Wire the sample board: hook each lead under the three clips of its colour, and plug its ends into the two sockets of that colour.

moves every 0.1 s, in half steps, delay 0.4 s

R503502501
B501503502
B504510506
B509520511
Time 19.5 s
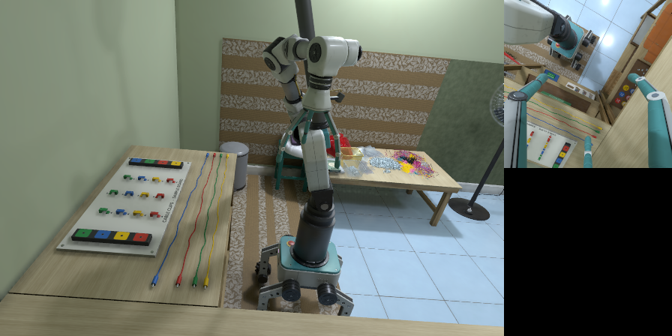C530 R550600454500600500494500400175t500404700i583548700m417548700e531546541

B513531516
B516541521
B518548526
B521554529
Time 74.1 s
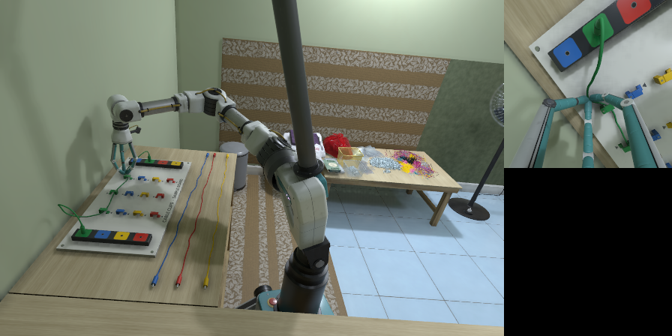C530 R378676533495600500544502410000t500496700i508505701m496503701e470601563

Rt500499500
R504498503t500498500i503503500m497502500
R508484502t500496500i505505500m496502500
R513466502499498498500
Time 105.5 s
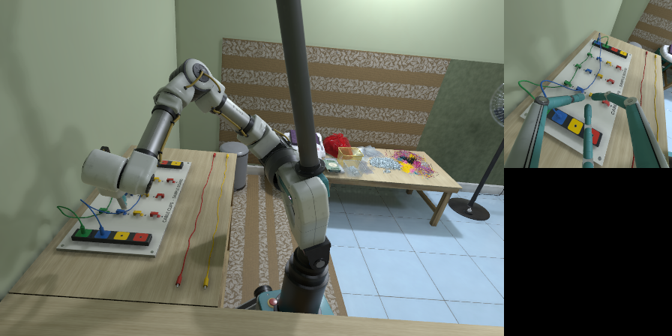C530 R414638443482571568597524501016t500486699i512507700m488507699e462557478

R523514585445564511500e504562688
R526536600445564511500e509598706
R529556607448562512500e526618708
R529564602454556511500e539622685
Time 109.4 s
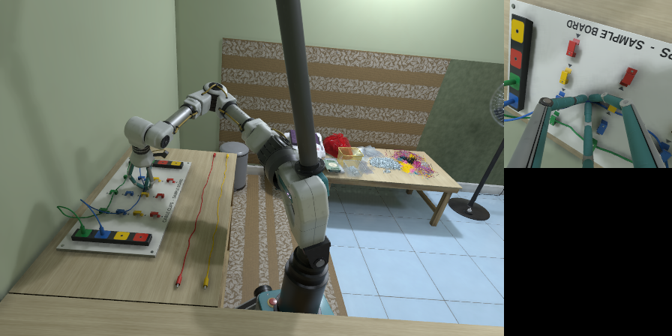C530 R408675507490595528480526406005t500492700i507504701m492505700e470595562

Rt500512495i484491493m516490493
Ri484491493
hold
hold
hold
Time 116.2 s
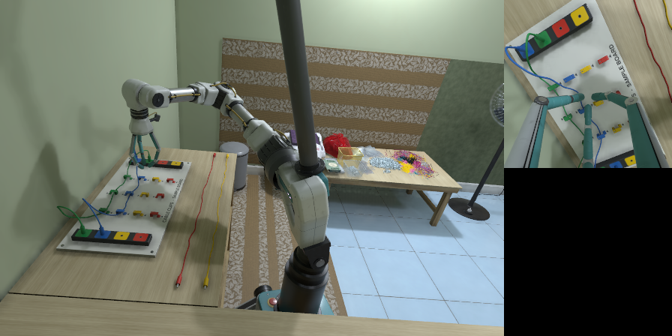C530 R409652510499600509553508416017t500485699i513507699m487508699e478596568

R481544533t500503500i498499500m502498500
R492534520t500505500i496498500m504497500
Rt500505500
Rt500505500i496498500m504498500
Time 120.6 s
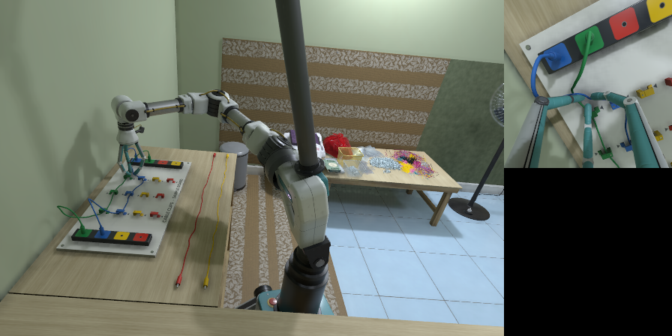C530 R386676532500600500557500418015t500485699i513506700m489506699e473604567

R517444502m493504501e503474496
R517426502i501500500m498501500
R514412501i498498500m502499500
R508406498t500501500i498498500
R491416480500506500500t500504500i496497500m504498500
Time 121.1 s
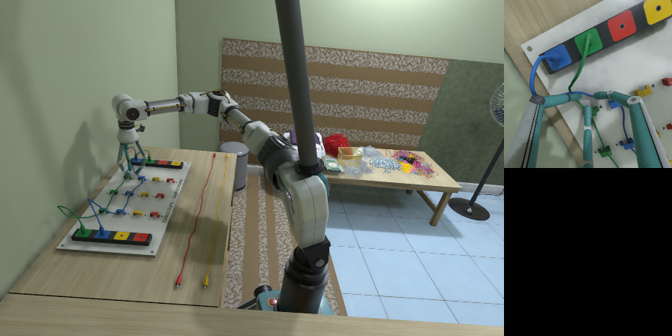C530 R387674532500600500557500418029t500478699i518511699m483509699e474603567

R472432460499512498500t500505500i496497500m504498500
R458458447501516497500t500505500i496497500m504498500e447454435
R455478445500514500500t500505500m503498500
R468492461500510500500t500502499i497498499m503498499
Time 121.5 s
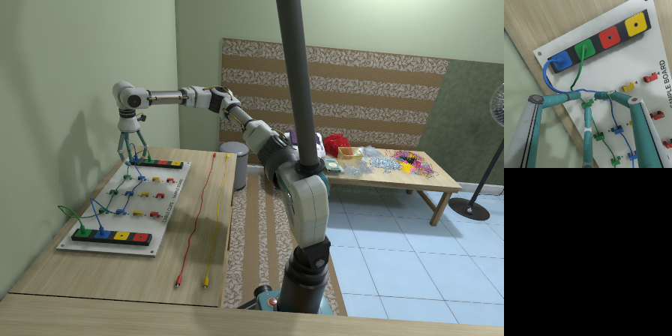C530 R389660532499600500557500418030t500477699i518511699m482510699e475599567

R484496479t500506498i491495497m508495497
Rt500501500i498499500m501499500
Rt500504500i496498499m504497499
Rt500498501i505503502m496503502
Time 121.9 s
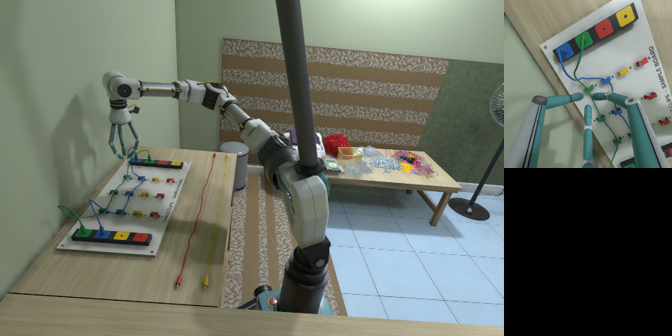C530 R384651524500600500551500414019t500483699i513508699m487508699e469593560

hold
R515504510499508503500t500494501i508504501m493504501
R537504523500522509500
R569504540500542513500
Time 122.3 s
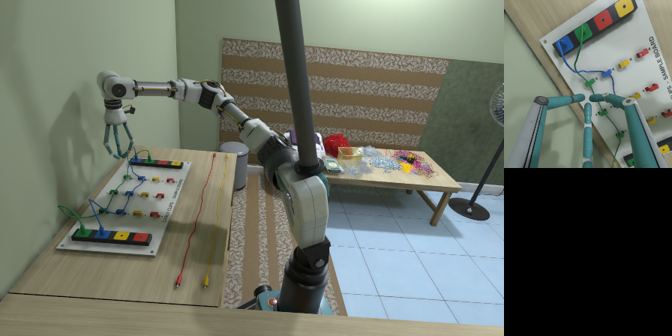C530 R382651521500600500549500413009t500487699i508505698m491505698e467592557

R600504556500560521500
R621506565499574523500
R631508568498580526500
R634508569497584524500
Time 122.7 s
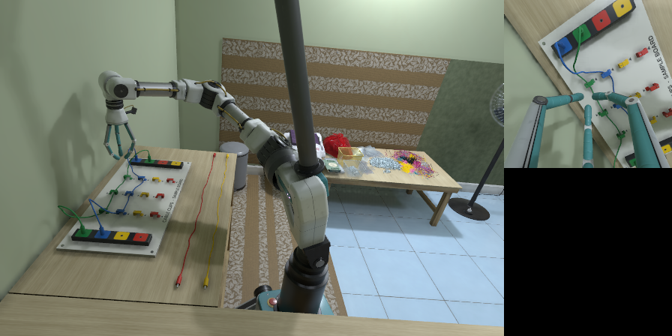C530 R383651522499600500545501411022t500483699i515508699m486508699e469593560

R635508571497584520500
R636508573494586514500
R635508576493588508500
R630508574493586504500e588566526
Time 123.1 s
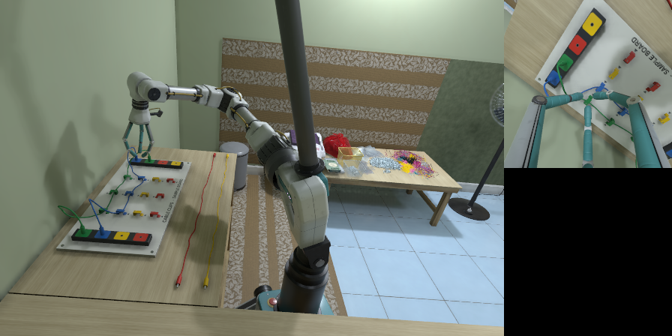C530 R400651532486599503510504401023t500482700i516509699m485509699e487604576

R618506569491578500500e580548519
R612506565490574498500e581526516
R610508566488572495500
R613506569487574493500
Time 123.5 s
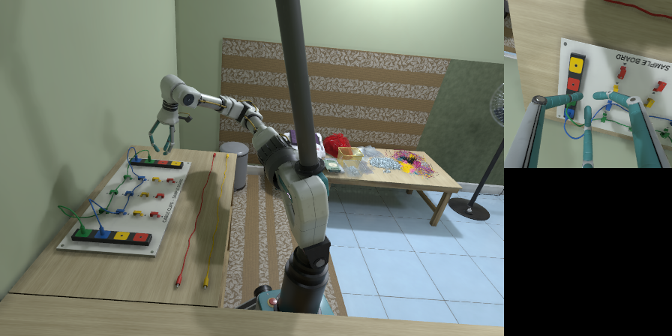C530 R421652544479597509463500407023t500482700i516509699m485509699e506621586

R618504573486578491500e619474507
R623504575484582491500e627464501
R627506577484584491500e636460491
R630506578482586491500e645448480
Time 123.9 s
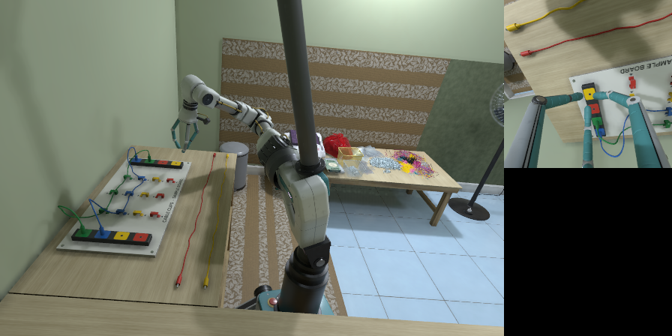C530 R440653555483598512427495432023t500482700i516509699m485509699e522629588

R627520577482584491500e657434467
R621536574482580491500e656416453
R592556558487560493500e632412450
R556574538493536495500e585422459
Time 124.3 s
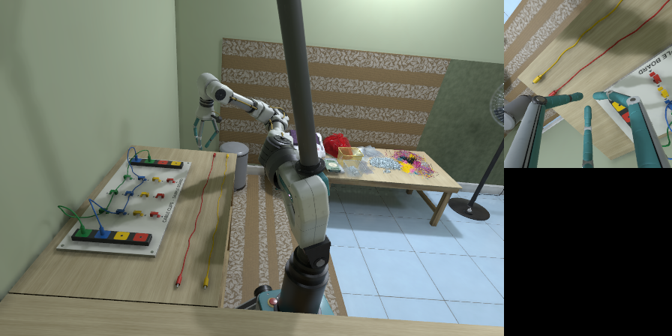C530 R460654566492599509405495470023t500482700i516509699m485509699e543625589

R525568518
hold
hold
hold
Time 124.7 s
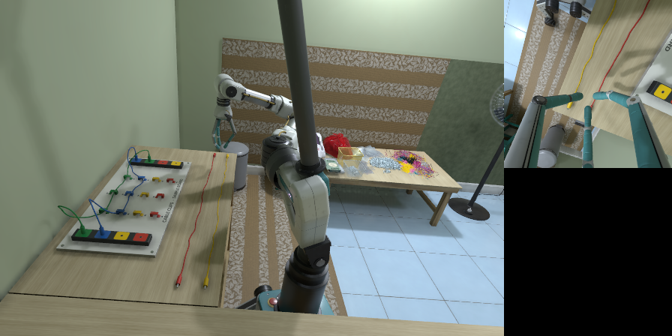C530 R479658577499600501401499515023t500482700i516509699m485509699e568614583

hold
R501504502
R502506508
R502516526
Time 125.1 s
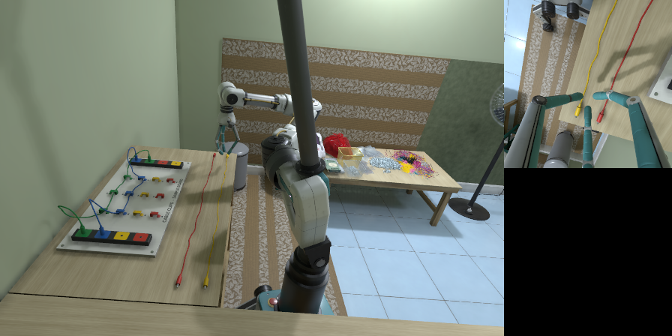C530 R483666579501600500402501521023t500482700i516509699m485509699e574608580

R503526544498498501500
R505540561
R505550565498496501500
R504554550e504512500
R503550530e504512500
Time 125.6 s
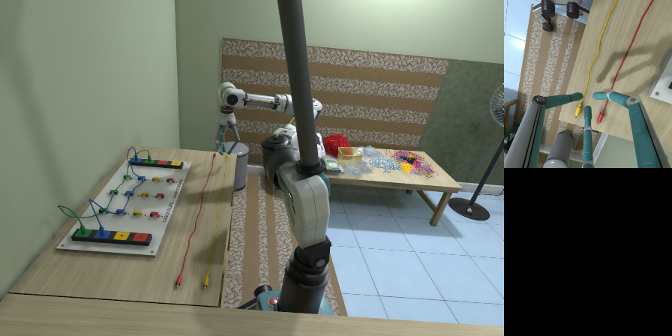C530 R483667580500600500402500521023t500482700i516509699m485509699e574608580

R502540512e504510500
R503530505
hold
hold
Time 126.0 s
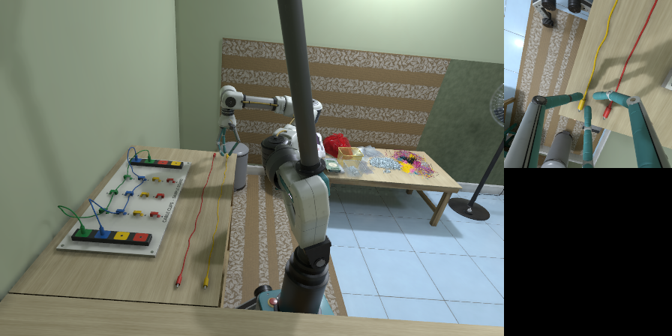C530 R483674589500600499402500520023t500482700i516509699m485509699e574609579

R501506502
Rt500504500i497499500m503499500
Rt500505500i496498500m504498500
hold
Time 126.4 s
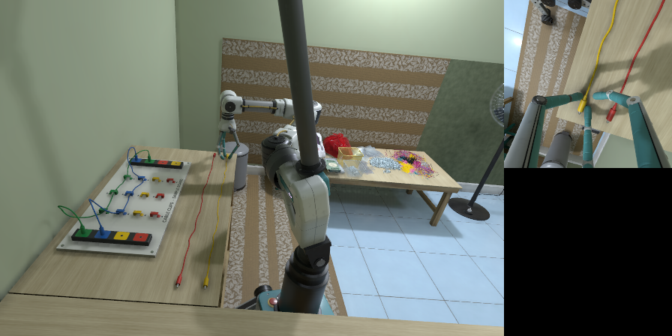C530 R483679590500600499402500519023t500482699i516509699m485509699e575610580

Rt500501500i496498500m503497500
Ri496498500m504497500
Ri496498500
Ri496498500m504497500
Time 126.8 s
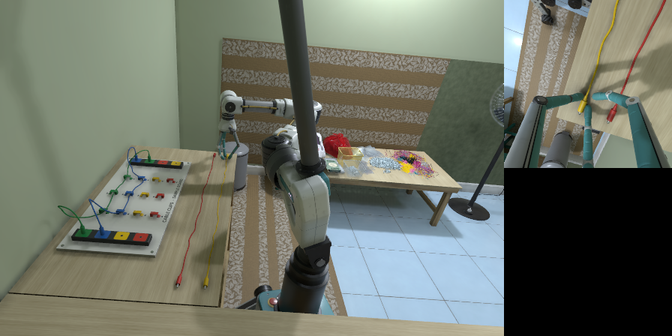C530 R484679590500600499402500519019t500484700i514508699m487508699e575610580

Ri496498500m504497500
Ri496498500m505497500
Ri496498500m505497500
Ri497498501m505496500
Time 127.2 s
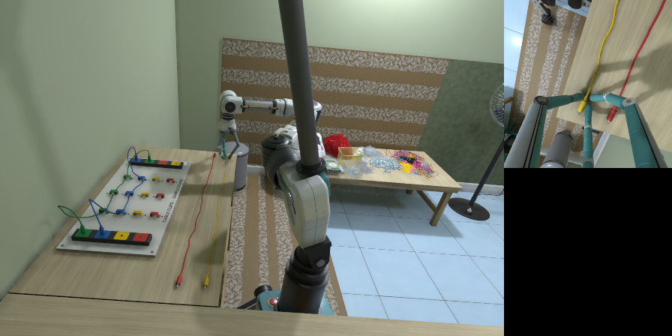C530 R483679590500600499402500519014t500484700i509505699m489507700e574610580

Rt500500499i498498500m505496499
Rt500501500m505496500
Rt500502499i497499499m503498499
Rt500507498i492496497m507495497
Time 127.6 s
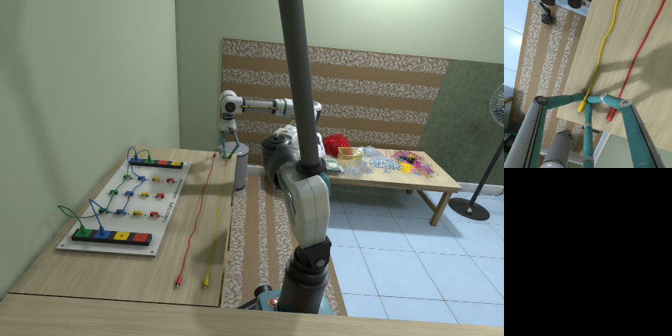C530 R483679590500600500402500519008t500484700i504503699m492506700e575610580

Rt500511496i487493494m512492494
Rt500512496i485492493m515490493
Rm514491494
hold
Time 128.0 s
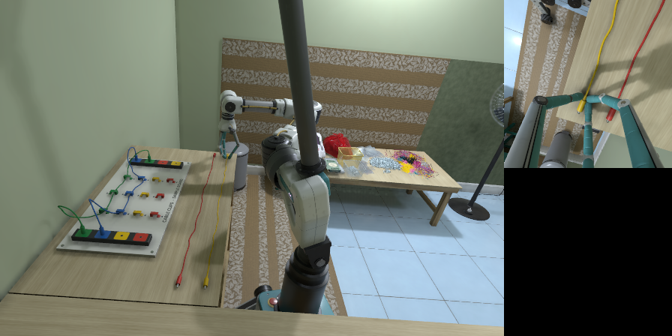C530 R483679590500600500402500519007t500483700i504501700m493505700e575610580

hold
R494478497495502503500
R483446493489504506500
R470404486480506509500e478498509
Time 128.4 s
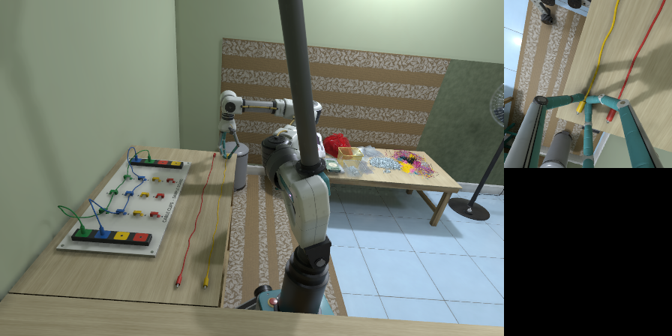C530 R483679590500600499402500519003t500485699i502500699m494504699e575610580

R457380478473510512500e463502515
R435380467457514518500e450510522
R415396455444518523500e442518524
R399428447434522528500e444526523
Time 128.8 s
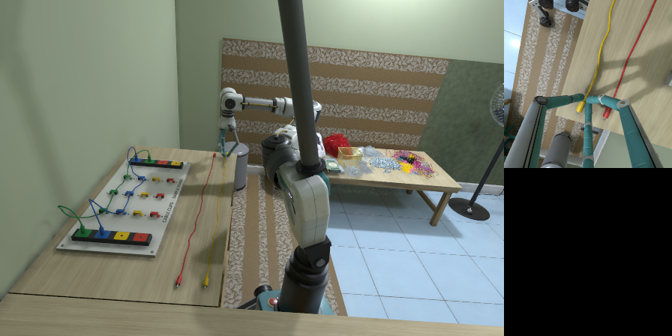C530 R482674589498600496402499521003t500485699i501500699m494504699e574610580

R389460441428524531500e456538519
R383484437425526533500e465548514
R382496436423528534500
R379504435423528534500
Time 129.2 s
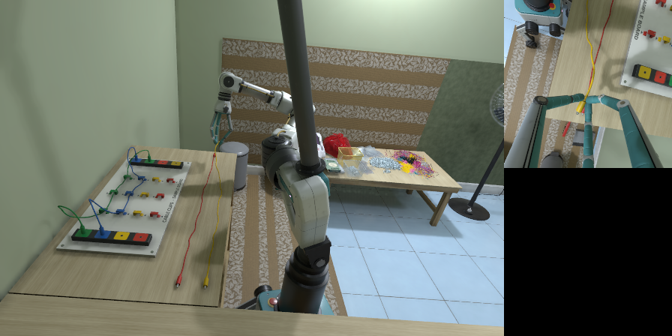C530 R470655582487596474405495529003t500485699i502500699m494504699e567611583

R381508434423528534500
R388518437428526531500
R400530444435524527500
R429546461454518520500e490554498
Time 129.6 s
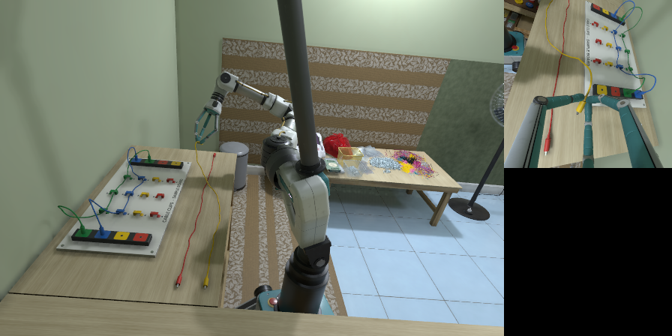C530 R449651569466573441411494545003t500485699i502500699m494504699e560618586

R458558477473512512500
R484562491
R495558498
R500542500
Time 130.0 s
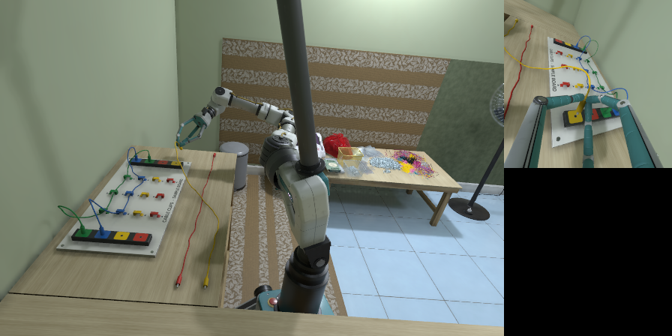C530 R430651557447539425419501558003t500485699i502500699m494504699e557627586

R501524502
hold
hold
hold
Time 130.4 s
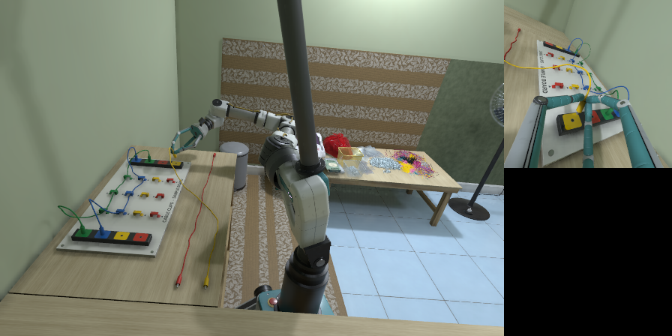C530 R426659555443531424421503561003t500485699i502500699m494504699e556633586

hold
R505512504
R508522507
R505526504
R501522502
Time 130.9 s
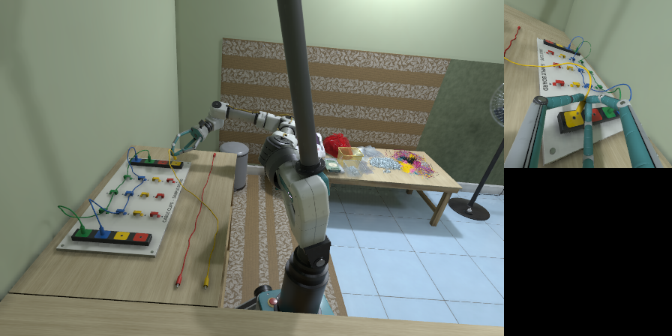C530 R426661555443531424421503561003t500485699i502500699m494504699e556633586

R498516501
R502514504
R505510509
R507508512
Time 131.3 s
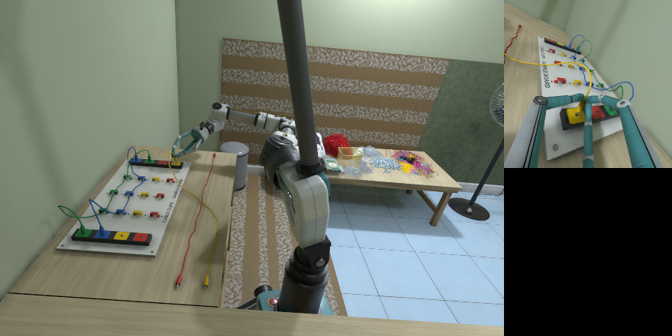C530 R427664555443531424421503561003t500485699i502500699m494504699e556634586

R508508516
R507512517
R507514517
R503518514
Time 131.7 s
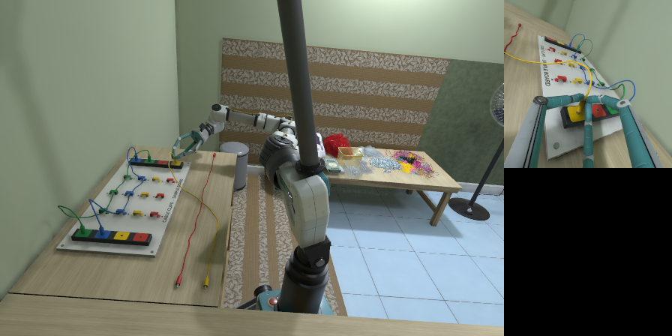C530 R427665556443531424421503561003t500485699i502500699m494504699e556634586

hold
hold
hold
hold
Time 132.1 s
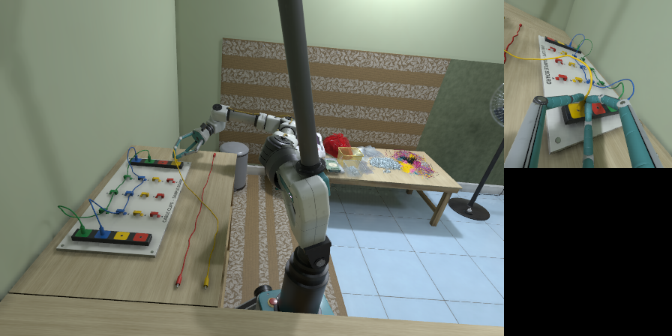C530 R428666557443531424421503561003t500485699i502500699m495504699e556634586

R500516504
R500520504
R498522505
R498524505
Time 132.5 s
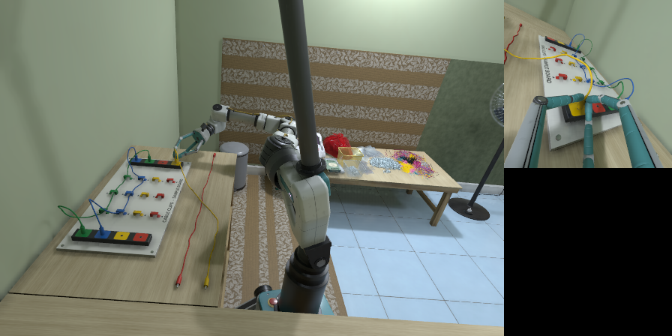C530 R428666558443530424421503561002t500485699i502500699m496504699e555634586

R497526506
R497522506
hold
hold
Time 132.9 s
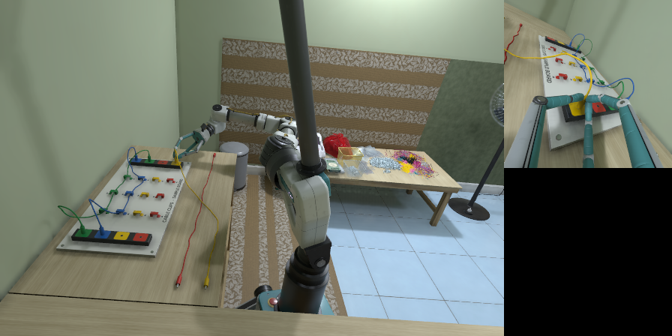C530 R428666558443530424421503561002t500485699i502500699m497503699e555635586

hold
R500508504
R504498503503500501500i486495494
R504496503t500510498i491498496m506495497
Rt500504500i502504499m497500500
